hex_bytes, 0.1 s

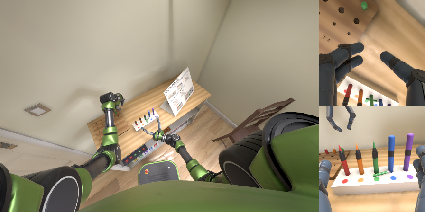R -73 807 348, -59 0 80, 80 0 59, 126, tips 0 -75 145, 12 74 147, -12 74 147. L -336 776 499, -13 99 9, 40 -3 92, 26, tips 0 22 145, 12 -21 147, -12 -21 146. Base. Camera 939, 0 84 54, 100 0 0

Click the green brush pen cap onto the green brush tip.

8008008008008008000008008008008008008008008008008DA7F08D281E7AF6BCCBD800800800800800800800800800800800800
